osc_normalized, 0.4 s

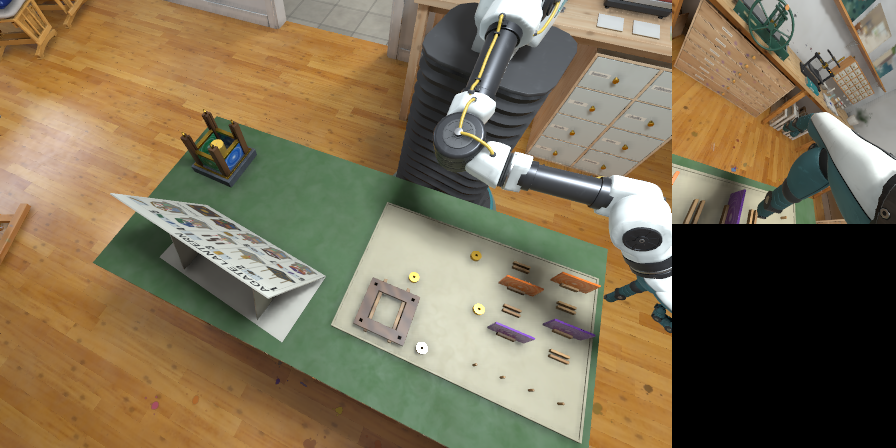R 510 -547 189, 19 -16 -97, 98 1 20, 96, tips 15 -12 123, 24 106 124, 6 107 126, -10 40 66, -21 39 59. Base. Camera 149 -987 823, -31 36 -88, 80 59 -4

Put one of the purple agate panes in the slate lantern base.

[-0.039, -0.032, -0.035, 0.035, 0.041, -0.295, -0.55, 0.004, 0.101, 0.012, -0.003, -0.100, 0.006, -0.001, -0.099, -0.002, 0.000, 0.000, 0.000, 0.000, 0.000, 0.000, 0.000, 0.000, 0.000]
